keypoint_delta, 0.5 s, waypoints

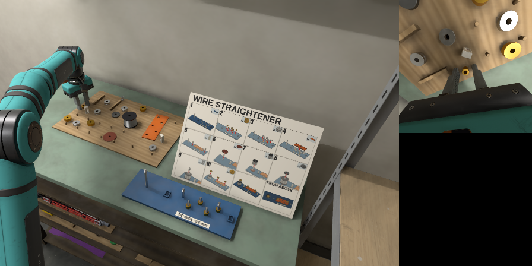R -459 740 972, 0 100 0, -60 0 -80, 30. Camera 763, 4 67 74, 100 -7 0

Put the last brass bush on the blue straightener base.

R499500499487501483514500518
